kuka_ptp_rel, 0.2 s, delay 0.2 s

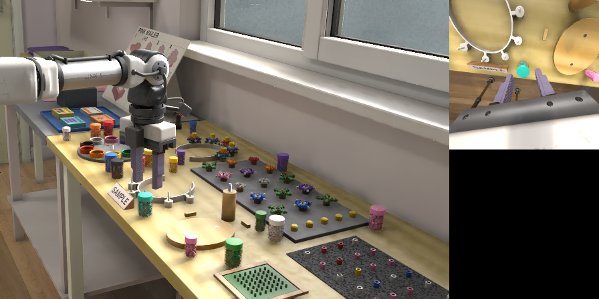R joints 106 91 -91 103 90 -89 -4, 531 -415 79, 0 -1 -100, 0 -100 1, 44. Torso joints 573. Base. Camera -212 -1168 488, 76 57 -31, 62 -79 5

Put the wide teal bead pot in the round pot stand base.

PTP_REL {A1 0.03, A2 -0.85, A3 -2.15, A4 0.06, A5 -1.33, A6 1.90, A7 0.13}
SET_torso({t1 3.3})
